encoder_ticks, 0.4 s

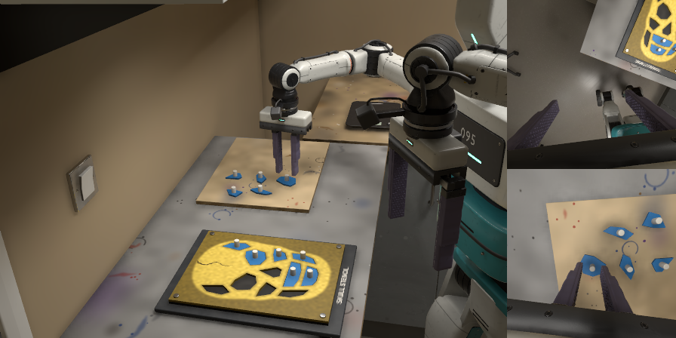R joints 92 88 -89 109 91 -93 -29, 369 -462 53, 0 0 -100, 76 -65 0, 34. L joints 152 45 -122 103 133 -98 49, 374 234 289, 0 0 -100, 0 -100 0, 128. Torso joints 370. Base. Camera 754 873 779, -19 -87 -46, -97 24 -6
3099,3048,1035,3285,3084,991,1720,34,3776,2557,664,3219,3560,937,2606,128,370,0,0,2048

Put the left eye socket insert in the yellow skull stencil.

3092,3046,1031,3285,3079,1000,1719,34,3776,2557,664,3219,3560,936,2606,128,370,0,0,2048
